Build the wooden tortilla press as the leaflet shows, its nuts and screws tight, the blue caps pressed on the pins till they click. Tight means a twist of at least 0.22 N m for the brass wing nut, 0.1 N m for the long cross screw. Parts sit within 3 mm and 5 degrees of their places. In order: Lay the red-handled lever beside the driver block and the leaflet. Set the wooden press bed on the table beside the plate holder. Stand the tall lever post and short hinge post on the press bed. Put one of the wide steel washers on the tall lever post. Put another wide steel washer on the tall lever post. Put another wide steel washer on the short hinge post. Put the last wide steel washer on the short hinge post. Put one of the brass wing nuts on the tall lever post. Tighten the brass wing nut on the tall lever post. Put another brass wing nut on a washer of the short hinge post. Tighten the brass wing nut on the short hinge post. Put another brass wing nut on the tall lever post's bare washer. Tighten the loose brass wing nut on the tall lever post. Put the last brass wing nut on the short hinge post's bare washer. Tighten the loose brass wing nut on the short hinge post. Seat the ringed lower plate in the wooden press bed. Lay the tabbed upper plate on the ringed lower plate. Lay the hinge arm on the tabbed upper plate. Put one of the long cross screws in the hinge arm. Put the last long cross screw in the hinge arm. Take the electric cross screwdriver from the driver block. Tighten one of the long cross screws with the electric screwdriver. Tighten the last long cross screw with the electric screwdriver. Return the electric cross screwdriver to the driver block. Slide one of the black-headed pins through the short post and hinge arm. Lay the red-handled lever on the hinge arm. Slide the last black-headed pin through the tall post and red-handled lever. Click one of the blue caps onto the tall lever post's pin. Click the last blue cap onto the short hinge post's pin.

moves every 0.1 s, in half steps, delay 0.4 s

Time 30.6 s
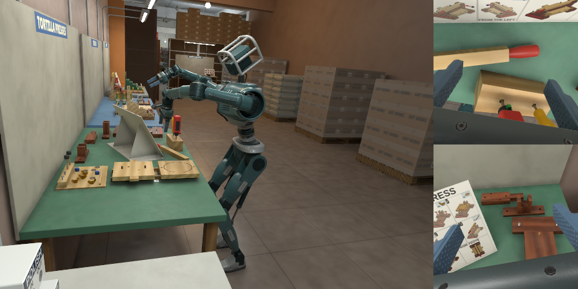C517 R384550745417549475464487592110e482543809 L424607672485597516455478586100e478539605

B500498500
B500494500
B500490500
B500486500
B500483500
B500480500
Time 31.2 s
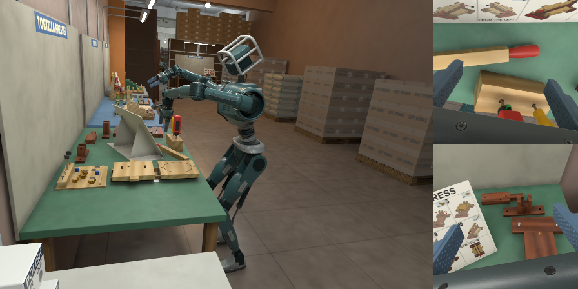C517 R384550745417549475464487592110e482543809 L424607672485597516455478586100e478539606

B500476500
B500473500
B500471500
B500469500
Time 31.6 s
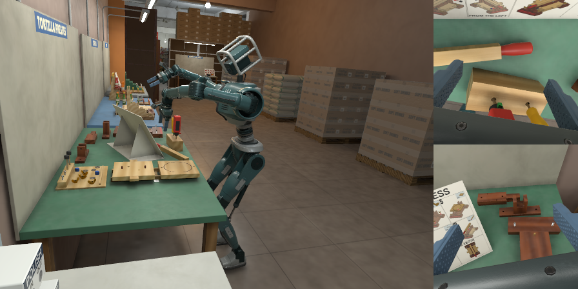C517 R382550750417549475464487592110e481543814 L422607677485597516455478586100e477539611

B501467500
B501464500
B500463500
B500461500
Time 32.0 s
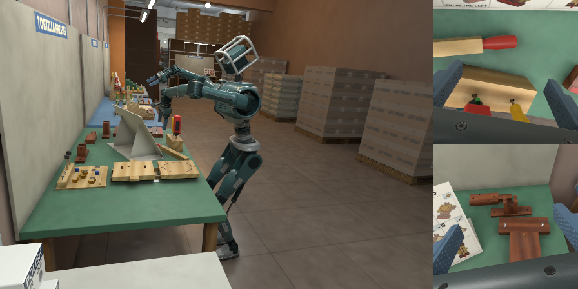C517 R379550761417549475464487592110e477543825 L419607688485597516455478586100e473539622

B500461500
B500461500
B500461500
B500462500
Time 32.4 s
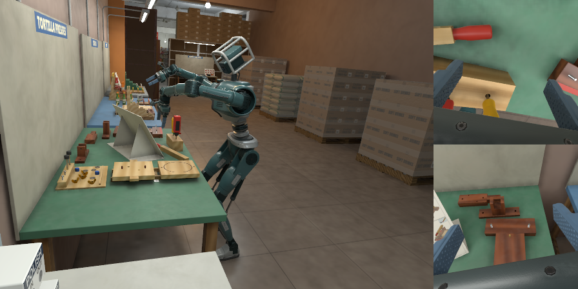C517 R374550775417549475464487592110e473543840 L414607702485597516455478586100e469539636

B500463500
B501463500
B501464500
B500466500
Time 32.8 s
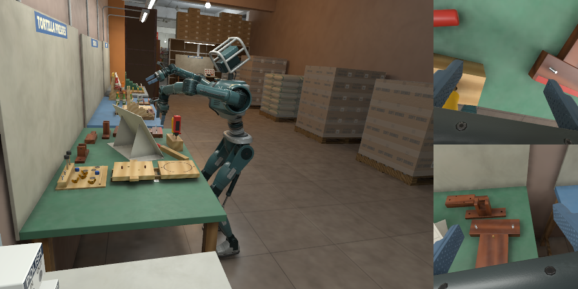C517 R369550792417549475464487592110e468543856 L409607719485597516455478586100e464539652

B500469500
B500471500
B500473500
B500476500
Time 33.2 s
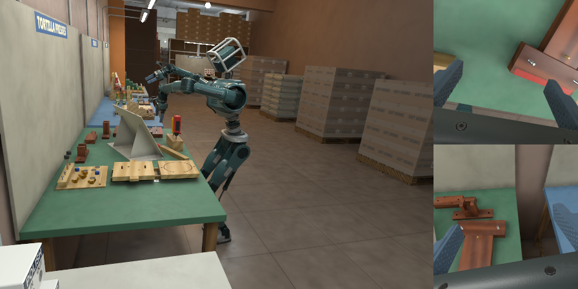C517 R365550807417549475464487592110e463543871 L405607734485597516455478586100e459539667

B500480500
B500484500
B500487500
B500490500
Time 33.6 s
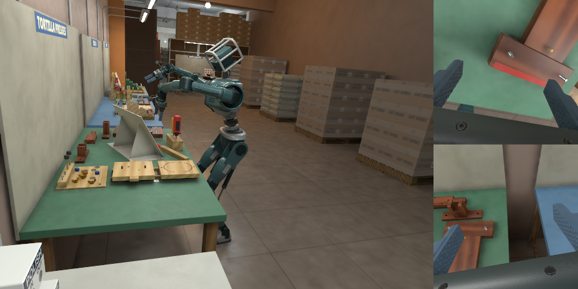C517 R361550819417549475464487592110e460543883 L401607746485597516455478586100e455539680

B500493500
hold
hold
hold
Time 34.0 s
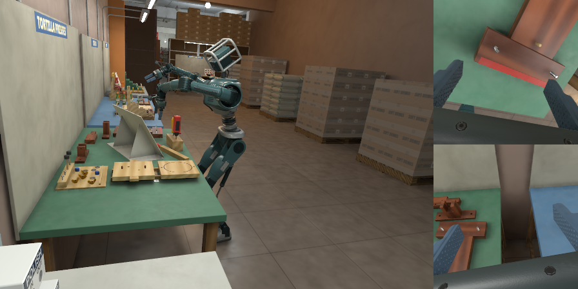C517 R359550826417549475464487592110e457543890 L399607753485597516455478587100e453539687

R505512494494506493490 L500504500499490497500
R510530489488512483500 L500510500501476494500
R518552480480520473500 L501518498501458489500
R527570471473528463500 L502526496501444485500
